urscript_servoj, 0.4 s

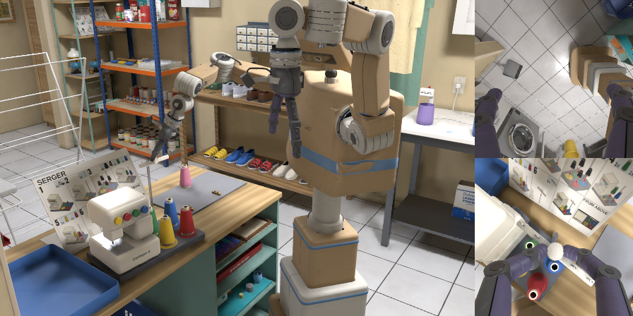R joints 109 23 -112 80 -71 -10 -105, 571 -278 320, 47 -17 -86, -33 -94 1, 14, tips 0 -14 145, 0 17 145. L joints 168 14 145 70 57 95 -70, 329 462 614, 0 0 -100, 0 -100 0, 126, tips 0 75 146, 0 -74 147. Torso joints 605. Base. Camera 609 1259 906, -21 -91 -37, -97 23 -2
servoj([1.9020, 0.4008, -1.9567, 1.3911, -1.2435, -0.1746, -1.8272]) # right
rq_move(226) # right
set_thumb([0.000, -0.014, 0.145]) # right
set_index([0.000, 0.017, 0.145]) # right
servoj([2.9384, 0.2382, 2.5319, 1.2181, 0.9897, 1.6537, -1.2285]) # left
rq_move(0) # left
set_thumb([0.000, 0.075, 0.146]) # left
set_index([0.000, -0.074, 0.147]) # left
set_torso([0.605])
set_base([0.000, 0.000, 0.0000])

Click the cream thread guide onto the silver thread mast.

servoj([1.8931, 0.3914, -1.9656, 1.3367, -1.2239, -0.1619, -1.8684]) # right
rq_move(255) # right
set_thumb([0.000, 0.014, 0.128]) # right
set_index([0.000, -0.024, 0.119]) # right
set_base([0.000, 0.000, -0.0003])
